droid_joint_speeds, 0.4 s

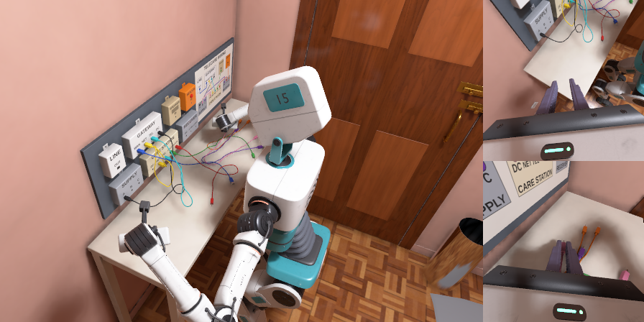R joints 107 54 -126 103 -131 92 123, 524 -495 39, 28 -73 -62, -93 -36 0, 12. L joints 137 103 -93 109 -61 104 -30, 330 419 234, 38 -45 -81, -77 -64 0, 31. Torso joints 247. Base. Camera -147 877 1117, 29 -70 -66, -90 -43 6

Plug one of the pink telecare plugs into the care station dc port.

[0.28, -0.05, 0.19, 0.34, 0.27, 0.43, -0.01, 1.00, 0.00, 0.00, 0.00, 0.00, 0.00, 0.00, 0.00, 0.76, 0.001, 0.000, 0.000, 0.000]
